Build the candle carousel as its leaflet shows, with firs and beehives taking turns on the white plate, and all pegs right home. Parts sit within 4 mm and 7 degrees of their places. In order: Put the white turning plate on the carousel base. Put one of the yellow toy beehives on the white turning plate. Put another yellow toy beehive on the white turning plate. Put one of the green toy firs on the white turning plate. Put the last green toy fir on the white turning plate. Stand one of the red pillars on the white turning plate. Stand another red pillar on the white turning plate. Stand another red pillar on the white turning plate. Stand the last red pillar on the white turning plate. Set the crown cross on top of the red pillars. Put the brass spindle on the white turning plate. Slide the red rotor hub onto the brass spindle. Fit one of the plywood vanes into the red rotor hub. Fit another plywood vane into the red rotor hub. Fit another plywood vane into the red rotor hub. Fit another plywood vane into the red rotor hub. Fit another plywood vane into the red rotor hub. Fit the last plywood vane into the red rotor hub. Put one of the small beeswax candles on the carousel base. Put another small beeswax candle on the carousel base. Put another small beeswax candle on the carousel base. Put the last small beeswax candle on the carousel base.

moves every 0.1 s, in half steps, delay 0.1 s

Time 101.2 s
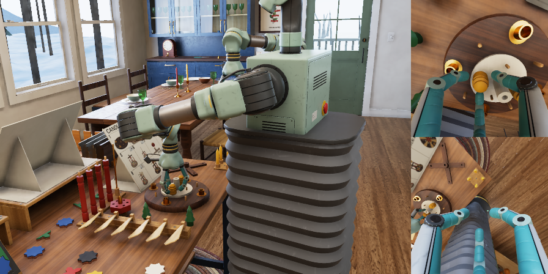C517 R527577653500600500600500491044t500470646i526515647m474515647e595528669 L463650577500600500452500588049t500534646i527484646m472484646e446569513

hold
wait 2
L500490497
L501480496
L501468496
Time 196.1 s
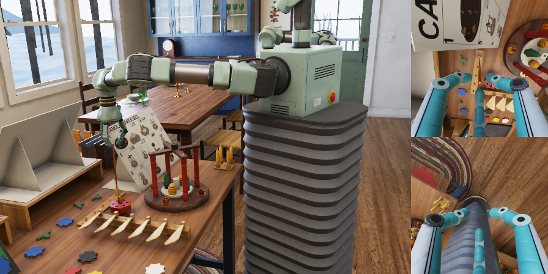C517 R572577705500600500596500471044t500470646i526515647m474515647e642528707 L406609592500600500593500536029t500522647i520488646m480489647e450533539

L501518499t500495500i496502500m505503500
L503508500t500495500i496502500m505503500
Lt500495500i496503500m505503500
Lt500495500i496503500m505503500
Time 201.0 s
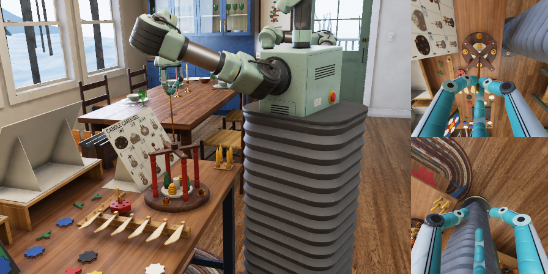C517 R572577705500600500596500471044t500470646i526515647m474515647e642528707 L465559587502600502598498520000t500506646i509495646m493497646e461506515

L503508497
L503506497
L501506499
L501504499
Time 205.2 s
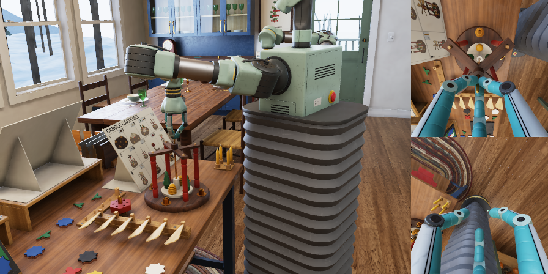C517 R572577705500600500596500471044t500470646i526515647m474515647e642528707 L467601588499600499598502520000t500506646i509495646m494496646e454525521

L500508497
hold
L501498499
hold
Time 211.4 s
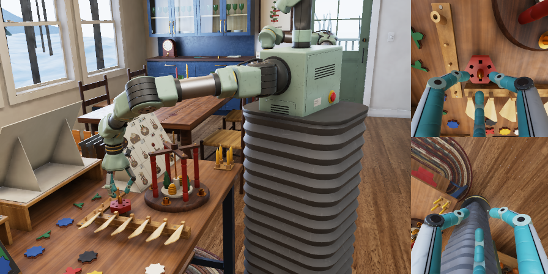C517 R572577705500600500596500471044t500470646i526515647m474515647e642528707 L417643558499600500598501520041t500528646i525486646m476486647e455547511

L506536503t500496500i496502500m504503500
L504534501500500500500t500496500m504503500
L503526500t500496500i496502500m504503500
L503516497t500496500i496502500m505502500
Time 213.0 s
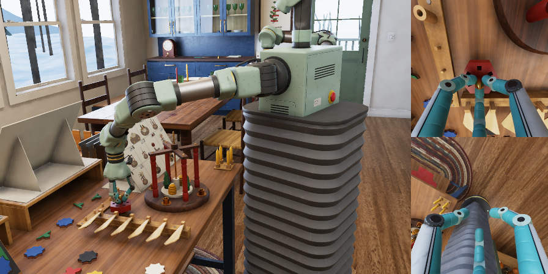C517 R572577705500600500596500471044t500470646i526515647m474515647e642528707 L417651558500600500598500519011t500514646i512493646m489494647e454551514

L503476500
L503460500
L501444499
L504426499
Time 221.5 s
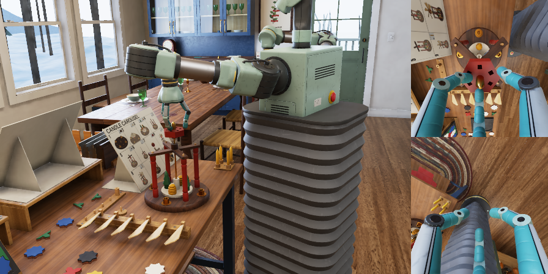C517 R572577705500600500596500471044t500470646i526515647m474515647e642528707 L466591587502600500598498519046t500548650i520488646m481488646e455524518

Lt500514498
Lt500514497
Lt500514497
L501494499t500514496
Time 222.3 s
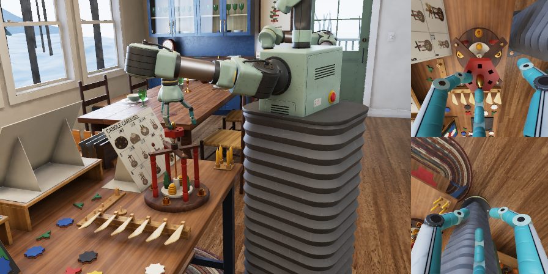C517 R572577705500600500596500471044t500470646i526515647m474515647e642528707 L466589587502600500598498519070t500583643i520488646m481488646e455523518

L492436489t500511494
L471440475500490500500t500508496
L446466455499472499500t500505497
L419502436499456499500t500504498
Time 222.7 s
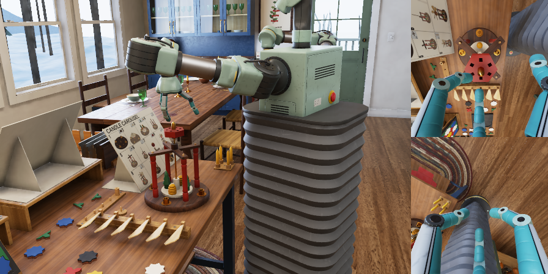C517 R572577705500600500596500471044t500470646i526515647m474515647e642528707 L464581586501600500598499519080t500598636i520488646m481488646e456520516

L402532422500448497500t500504498
L394548416501446499500
L391554413500446500500t500503498
L390556414500446500500t500504498
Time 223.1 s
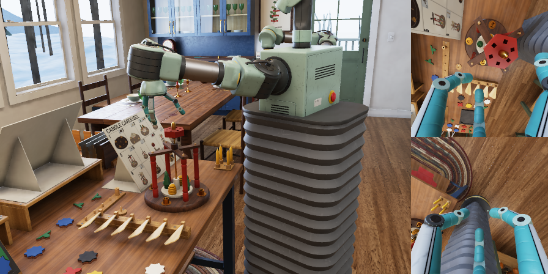C517 R572577705500600500596500471044t500470646i526515647m474515647e642528707 L450583576503600501590497544083t500603633i520488646m481488646e459525506

L391554416500448500500
L394554416501448501500t500503498
L394554416501448501500t500504496
L394558416501446501500t500505496
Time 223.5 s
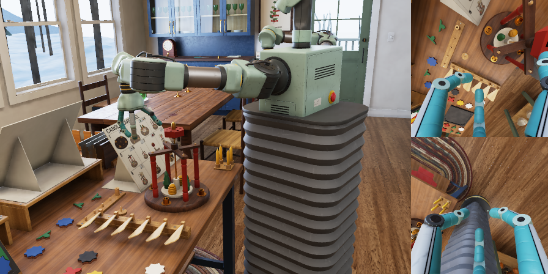C517 R572577705500600500596500471044t500470646i526515647m474515647e642528707 L432592563504600502573496568086t500607631i520488646m481488646e461532498

L395562417501442501500t500503498e496516504
L401572423501442501500e491520511
L411586430500446503500t500503498e485522522
L426602443500458503500t500503497
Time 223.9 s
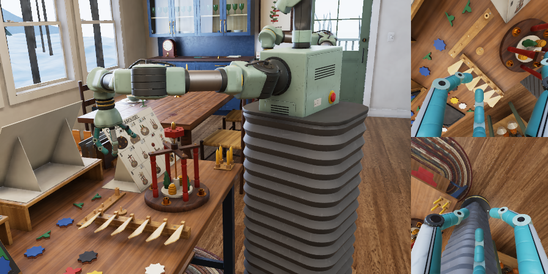C517 R572577705500600500596500471044t500470646i526515647m474515647e642528707 L415603550503600504549495587088t500611628i520488646m481488646e462535497

L443620458t500504496
L464628474t500505495
L480630488t500502498
L494622497t500502497
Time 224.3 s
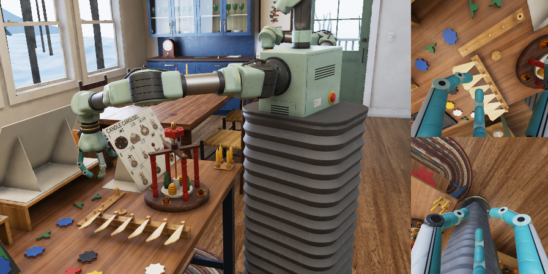C517 R572577705500600500596500471044t500470646i526515647m474515647e642528707 L404621542502600504532496595092t500615624i520488646m481488646e459541502

L500608503t500501498
L503586503t500502498
L504564501t500502498
L504542501t500502498
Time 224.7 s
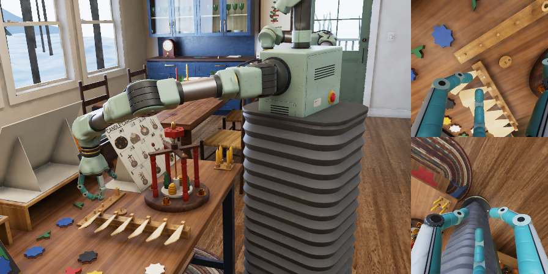C517 R572577705500600500596500471044t500470646i526515647m474515647e642528707 L403640542502600504532496595090t500613626i520488646m481488646e457549507

Lt500502497
Lt500502498
Lt500502498
hold
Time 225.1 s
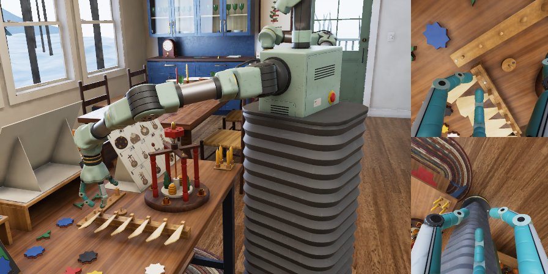C517 R572577705500600500596500471044t500470646i526515647m474515647e642528707 L403646542501600504532496595090t500613627i520488646m481488646e456552509

Lt500502498
hold
Lt500502498
Lt500502497
hold
L503496500t500502498
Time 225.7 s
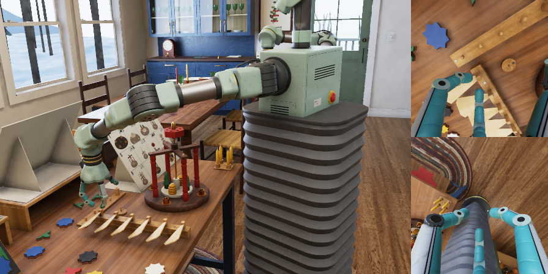C517 R572577705500600500596500471044t500470646i526515647m474515647e642528707 L403646542501600504532496595090t500613626i520488646m481488646e456552509

L504494501t500502498
Lt500502498
Lt500502498
Lt500502498
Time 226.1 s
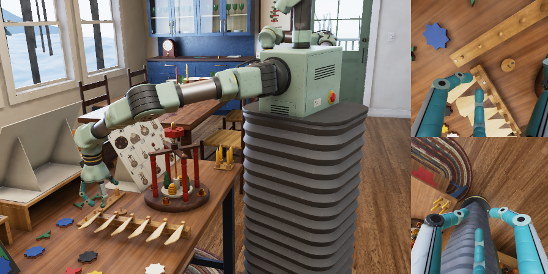C517 R572577705500600500596500471044t500470646i526515647m474515647e642528707 L403645543501600504532496595091t500614625i520488646m481488646e456552509

Lt500502498
Lt500502498
L503500500
L506512500
L507526502t500503497
L508534503
L507534502501500499500
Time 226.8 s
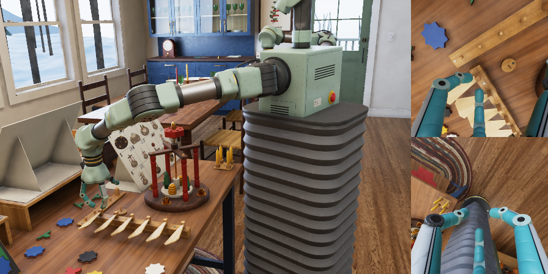C517 R572577705500600500596500471044t500470646i526515647m474515647e642528707 L404647543501600504532496595093t500617622i520488646m481488646e456553509

L504522501t500499501
hold
hold
Lt500501499
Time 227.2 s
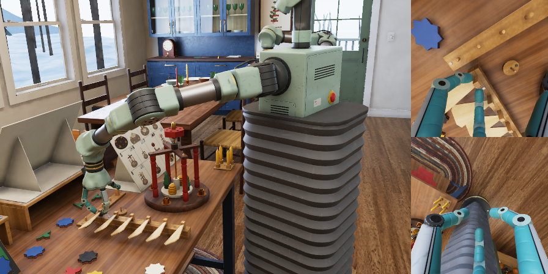C517 R572577705500600500596500471044t500470646i526515647m474515647e642528707 L404652543502600505532495595093t500618621i520488646m481488646e456555511

hold
Lt500501499
Lt500499501i496503501m504503501
hold
Li496503501m504503501
Lt500501499i496503500m504503500
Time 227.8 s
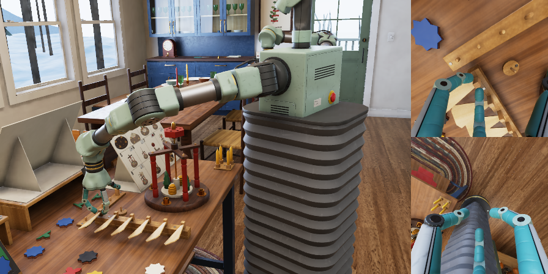C517 R572577705500600500596500471044t500470646i526515647m474515647e642528707 L404652543502600505532495595090t500618621i517490647m483490647e456555511

Li495503500m505503500
Lt500501499i495503500m505503500
Lt500499501i494503499m505503499
Li493503498m507503498
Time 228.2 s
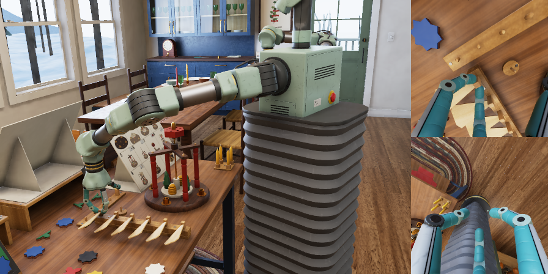C517 R572577705500600500596500471044t500470646i526515647m474515647e642528707 L404652543502600505532495595083t500619621i513493648m487493648e456555511

L503498500i492503498m508503498
Lt500501499i491503497m509502497
Li489502496m510502496
Li488502495m512502495
Lt500499501i488501495m512501495
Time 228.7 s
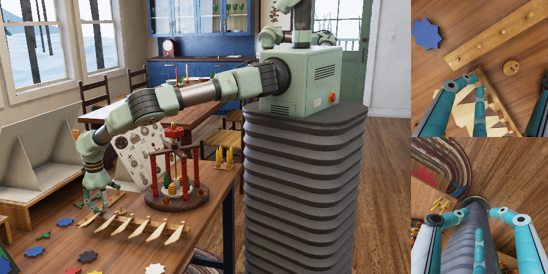C517 R572577705500600500596500471044t500470646i526515647m474515647e642528707 L404652543502600505532495595080t500618621i512494648m489494648e456555511

hold
L503496500
L503488500
L503478500
L503462500
L503448500
L504428499
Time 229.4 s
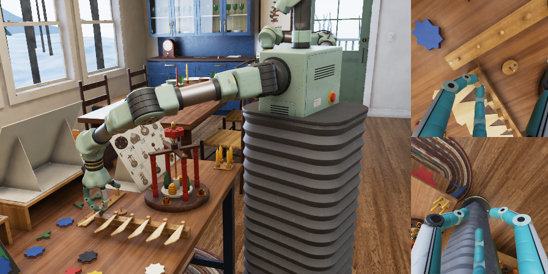C517 R572577705500600500596500471044t500470646i526515647m474515647e642528707 L404650543502600505532495595080t500617622i512494648m489494648e456554510

L504410499
L504386499
L507368502
L514356509e515440472
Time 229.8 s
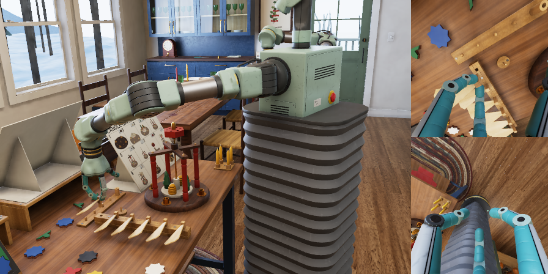C517 R572577705500600500596500471044t500470646i526515647m474515647e642528707 L404637543502600505532495595080t500617622i512494648m489494648e457548505

L527354519500502500500
L546362533499514499500
L566374548499530499500
L584392561497546500500
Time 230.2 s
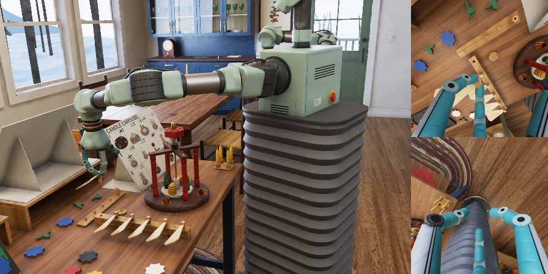C517 R572576705500600500596500471044t500470646i526515647m474515647e642527708 L407614546501600505533495594080t500617622i512494648m489494648e460539499

L596408571499558501500
L606424578500562500500
L610432583499562499500
L612436584499560499500
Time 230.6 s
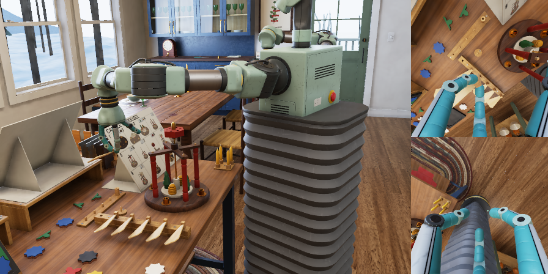C517 R572577705500600500596500471044t500470646i526515647m474515647e642528708 L421599556502600504558496581080t500617622i512494648m489494648e462534497

L613438586499558499500e487458538
L614438584500558500500
L613440583500558500500
L610440580500556500500
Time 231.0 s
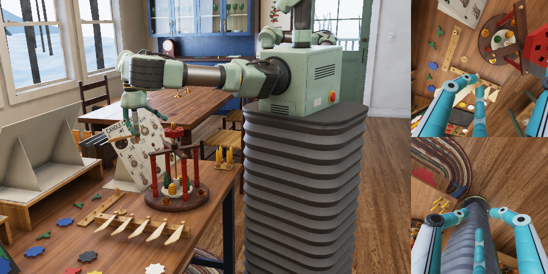C517 R572577705500600500596500471044t500470646i526515647m474515647e642528708 L439589570503600502582496558080t500617622i512494648m489494648e460528501

L605444577500552500500
L591458565499546499500
L574474554500540497500
L550496535501526499500
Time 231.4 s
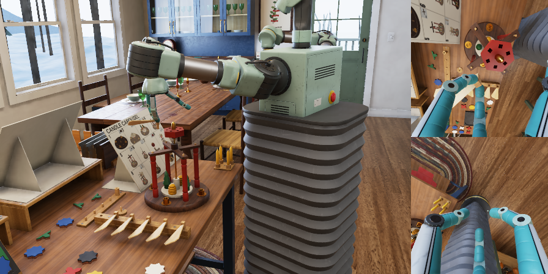C517 R572577705500600500596500471044t500470646i526515647m474515647e642528707 L456580582503600501595497531080t500617622i512494648m489494648e458521511

L529514519501514499500
L514518506
hold
hold
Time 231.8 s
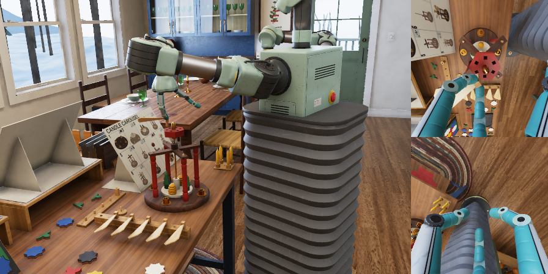C517 R572577705500600500596500471044t500470646i526515647m474515647e642528707 L462581587504600500598496520080t500617622i512494648m489494648e456520516

hold
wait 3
L500500497
hold
hold
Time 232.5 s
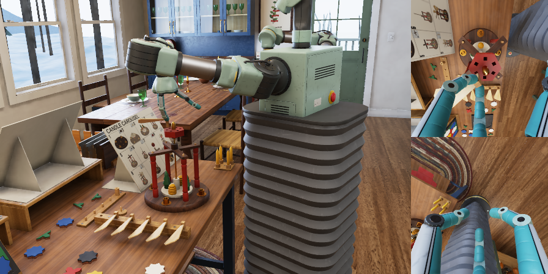C517 R572577705500600500596500471044t500470646i526515647m474515647e642528707 L462582587504600501598496520080t500617622i512494648m489494648e456521516

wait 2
L501500499
L499504499503502500500
L496508499
L496510499
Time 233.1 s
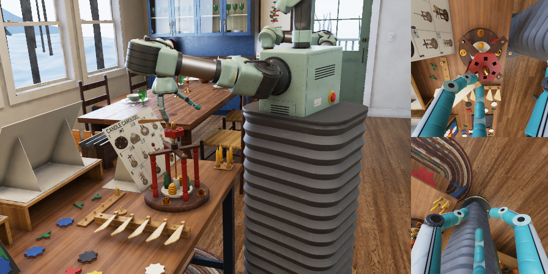C517 R572577705500600500596500471044t500470646i526515647m474515647e642528707 L462582587504600501598496520080t500617622i512494648m489494648e456521516

L499510499
L501508499
L503506497
L503506497
